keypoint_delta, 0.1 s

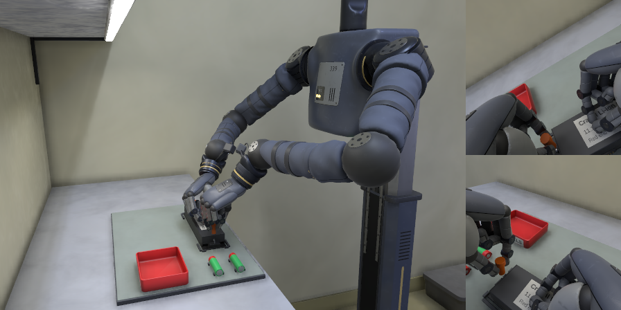R -78 422 1002, 27 86 -44, -84 -1 -54, 0, tips 21 39 122, 17 52 122, 6 44 71, -10 40 64, -21 40 57. L -52 403 928, -9 98 15, 95 4 31, 0, tips 15 -37 124, 16 -58 126, 7 -45 64, -10 -42 57, -22 -42 51. Base. Camera 477, 0 23 97, 100 1 0

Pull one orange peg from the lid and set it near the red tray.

R501513500506501508495502501t494492503i498510503m500500500r500500500l500499501 L498494499501499499501499499t501496499i500504499m500501503r500501502l501501502 B500500500
